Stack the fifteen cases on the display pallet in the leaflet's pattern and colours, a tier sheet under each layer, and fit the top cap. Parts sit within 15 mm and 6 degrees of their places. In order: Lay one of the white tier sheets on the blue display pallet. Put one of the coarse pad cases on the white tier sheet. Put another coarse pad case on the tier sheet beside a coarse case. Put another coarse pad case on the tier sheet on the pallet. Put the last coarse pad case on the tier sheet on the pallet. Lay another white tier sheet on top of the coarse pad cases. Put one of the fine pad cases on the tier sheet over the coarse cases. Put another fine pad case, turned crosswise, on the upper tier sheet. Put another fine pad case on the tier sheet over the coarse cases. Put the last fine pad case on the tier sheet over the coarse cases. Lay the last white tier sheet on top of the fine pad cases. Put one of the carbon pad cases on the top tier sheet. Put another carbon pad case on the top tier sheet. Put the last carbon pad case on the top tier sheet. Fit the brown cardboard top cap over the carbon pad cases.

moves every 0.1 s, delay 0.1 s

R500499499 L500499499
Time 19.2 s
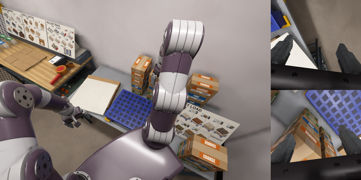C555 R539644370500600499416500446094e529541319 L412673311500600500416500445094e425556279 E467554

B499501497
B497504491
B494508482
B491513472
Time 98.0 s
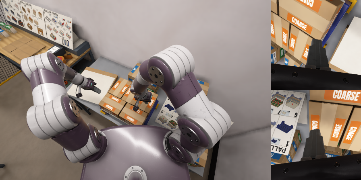C558 R523667332529595509407527524000e525550300 L436669351543590503412542524000e431564309 E500558

R541489511486493503500 L503487492488493513500
R541490512487493506500 L503488492490493515500
R542491514488493509500 L504488491491494515500
R542491514490494512500 L504488490492495516500
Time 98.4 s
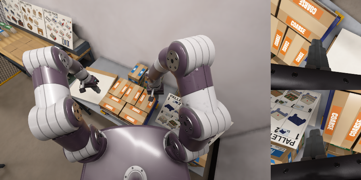C558 R540663337522597491403523509000e538548307 L437664348525596491404526509000e438558308 E500558

R540492514494495513500 L504489490494495516500
R536493513497495513500 L504490489496496514500
R526495510498497510500 L503492491497497510500
R516497506499498506500 L502495494498498507500
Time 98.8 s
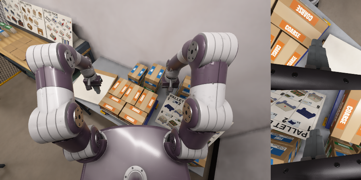C558 R555660343504599483400504500000e551549310 L438660344504599484400505501000e444554305 E500558

R508498503
hold
hold
hold
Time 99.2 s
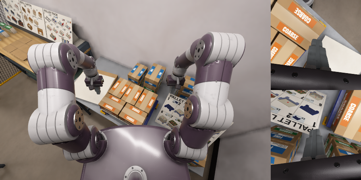C558 R559659344500598482400500499000e553550310 L438659343500599483400500499000e446554305 E500558

hold
hold
L501499499
R501500499 L502500498
hold
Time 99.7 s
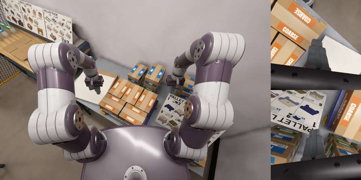C558 R559659344501598483400500499000e553550311 L439659343500598483400500499000e446554305 E500558

hold
hold
B499502499
B495507494
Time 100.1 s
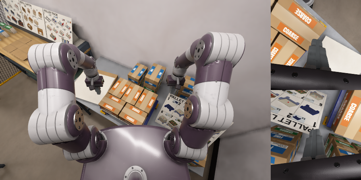C558 R559660344501598483400500499000e553550310 L439660343500598483400500499000e446554305 E500558

L499499499 B489513488
L498499498500500500500 B484521482
B479528476
B474535471
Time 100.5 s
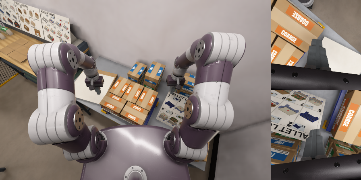C558 R558660344500598483400500499000e552549310 L438659343500598482400500499000e445554305 E500558

B469541466
B466546462
B464549458
B462552455
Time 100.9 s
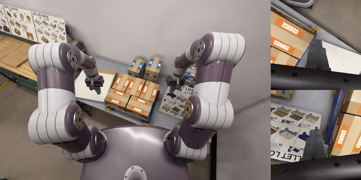C558 R559660344500598483400500499000e553550310 L439659343500598482400500499000e445554305 E500558

B460555454
B459556453
B459556453
B460555454
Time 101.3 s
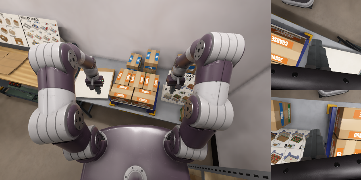C558 R559659344501598483400500499000e553550311 L439660344500598482400500499000e446554306 E500558

B462553456
B464550458
B467545462
B470540466
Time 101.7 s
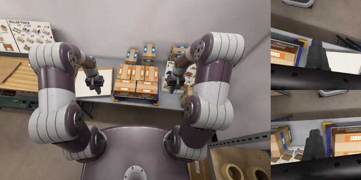C558 R559659345501598483400501499000e554550311 L439660344500598483400500499000e447554306 E500558

R502500500500500501500 B474535470
B478529475
B484522482
B489514488
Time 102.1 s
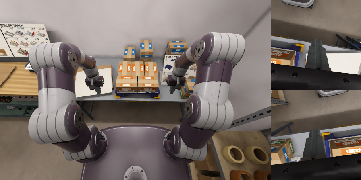C558 R559659345500599483400500499000e554550312 L439660344500598483400500499000e447554307 E500558

R502500501 B495506494
hold
hold
hold
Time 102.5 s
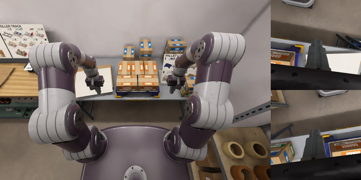C558 R559659344500598483400500499000e553550311 L439660344500598482400500499000e446554306 E500558

L499499498
hold
hold
hold
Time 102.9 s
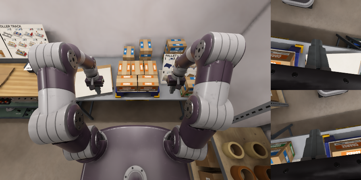C558 R559659344500598483400500499000e553550311 L439660343500598483400500499000e446554306 E500558

hold
R500501499 L498504501503502500528
R500504499 L495509502506504500500
R500507499 L492515504509506499500
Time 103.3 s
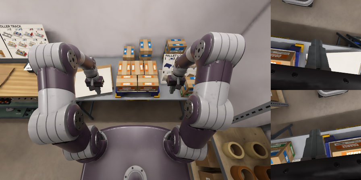C558 R559660344500598482400500499000e553550311 L438662344500599486400500502000e445554305 E500558

R501509499 L489521507512508500500
R501511500 L488525508514510501500
R500512500 L487527509515512502500
R500511500 L486527509515512504500
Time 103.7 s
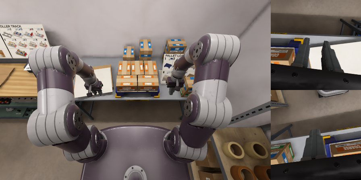C558 R559665345500598482400500499000e554553314 L433673348499600505401498517028e442558306 E500558

R501511499 L485527508514512505500
R501511499 L486526508514513506500
R500510499e501504505 L486526509514513508500e494524502
R500509499e500503504 L485526509513512509500e495527500
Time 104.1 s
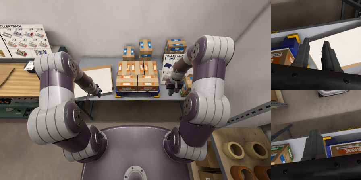C558 R559670345500598483400500499000e554556317 L427685352493596526407484533028e439567308 E500558

R501509499 L484525507512511509500
R501509499 L484525507513511509500
R500509500 L485526509514511508500
R500509500 L487526509515511507500
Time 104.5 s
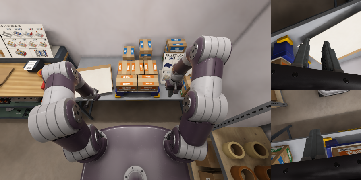C558 R560674345500598483400500499000e555558320 L420696356487589545417466543028e434579311 E500558

R500508499 L488524508516511506500
R501506499 L488522507516510507500
R501506499 L489521507515509508500
R501506499 L489519507515509510500
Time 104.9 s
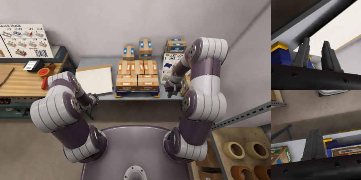C558 R560677345500598483400500499000e555560321 L414706360487575565428448546028e428595312 E500558

R500505499 L490517506515508511500
R500503499 L491516505514507511500
R500503499 L491515505514507512500
R501503500 L492513504514506513500
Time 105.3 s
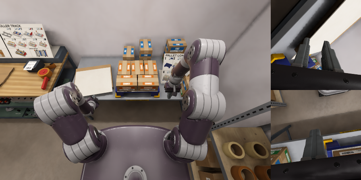C558 R560679345500598483400500499000e555562322 L410714363484558580444428541028e423612310 E500558

R501502500 L492511503514506513500
R501502499 L493510503513505514500
R500502499 L493509504513504514500
L494508503513504514500
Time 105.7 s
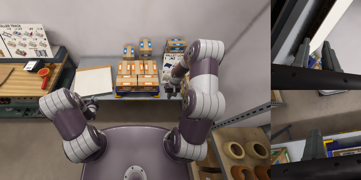C558 R560681345500598483400500499000e556563323 L407719366481538591463412529028e421629307 E500558

R500500499 L494507502513503515500
R500500499 L495506502513503515500
R501501499 L496505502512502514500
L497504501511501512500
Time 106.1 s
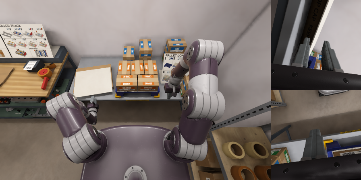C558 R560681345500598483400500499000e556563323 L404722367480516597485402513028e422645302 E500558

L498502500510501511500
L498501500508501509500
L498501499506500507500
L499500499504500504500
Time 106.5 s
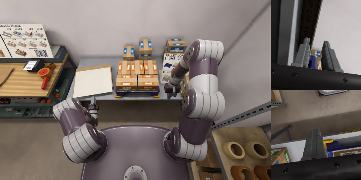C558 R560681345500598483400500499000e556563323 L403723367480502598498400501028e424655299 E500558

hold
hold
L499501507
L497502514
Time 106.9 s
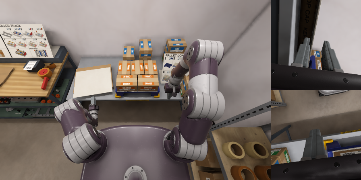C558 R560681345500598483400500499000e556563323 L403723369480500598500400500028e424657299 E500558

L496501519
L496500520
L496499519
Re500500501 L497499515e500501509
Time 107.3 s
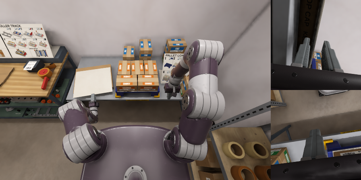C558 R560681345500598483400500499000e556563323 L401724377480500598499400500028e425659302 E500558

L499499509
hold
hold
L500499499500500500472
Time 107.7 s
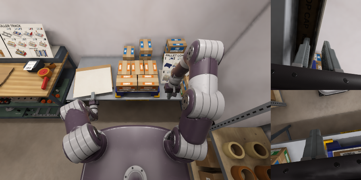C558 R560681345500598483400500499000e556563323 L400724380480500598499400500028e425659303 E500558

L500499499
hold
hold
L500497499
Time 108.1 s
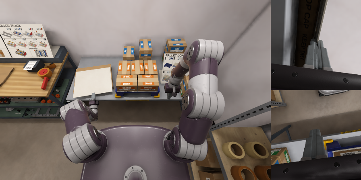C558 R560681345500598483400500499000e556563323 L400724380480500598500400500002e425659303 E500558

L501490498
L501483497
L501478498
L500478498
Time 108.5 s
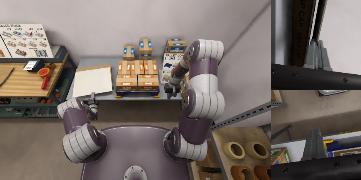C558 R560681345500598483400500499000e556563323 L401718379480501598499400501002e424652305 E500558

L500486499
L500494499
hold
hold
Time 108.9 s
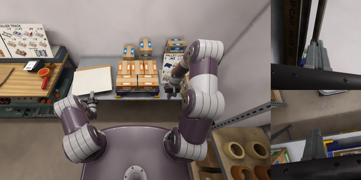C558 R560681345500598483400500499000e556563323 L401715379480500598499400500002e423649306 E500558

hold
hold
L500498500
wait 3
L501490499
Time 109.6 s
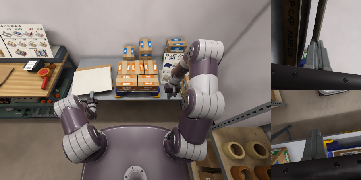C558 R560681345500598483400500499000e556563323 L400715379480500598499400500002e423649306 E500558

L502480499
L505467500
L509457500
L513450500501501501500
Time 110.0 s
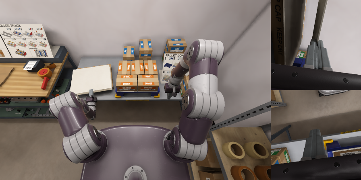C558 R560681345500598483400500499000e556563323 L402702379479501598499400501002e423635308 E500558

L517448499501502501500
L520451499
L525457499502502500500
Re500500501 L534471499502503500500e520474508
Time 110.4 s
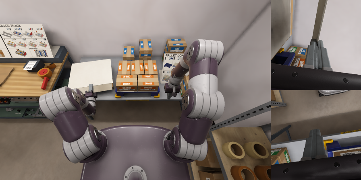C558 R560681345500598483400500499000e556563324 L411682379481501598500400501002e428615309 E500558

Re501500501 L543485499501503500500e524486515
L551494499501504501500e532496514
Re500500500 L555498498501504501500e539499510
L556499497501504500500
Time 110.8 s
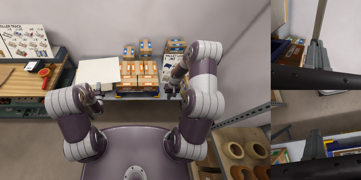C558 R560682345500598482400500499000e556564324 L432680378485501599500400501002e441612315 E500558

L556499497501504500500
L556498497500504500500
L556499497500504500500
L556499498501504500500
